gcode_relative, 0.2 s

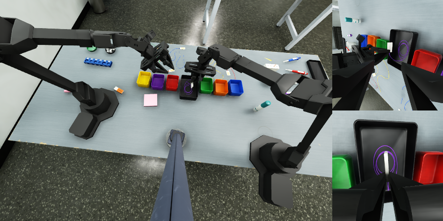R 318 -1 946, -6 19 -98, -25 95 20, 3. L 256 117 1068, 21 -69 -69, -17 67 -72, 36. Camera -106 17 1503, 36 11 -93, 30 -95 0

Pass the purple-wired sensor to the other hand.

T1 G91 G1 X0.5 Y5.9 Z13.3 A7.6 B1.9 C-0.2 S0.0
T2 G91 G1 X0.6 Y-5.3 Z-7.4 A0.2 B0.5 C0.1 S36.0
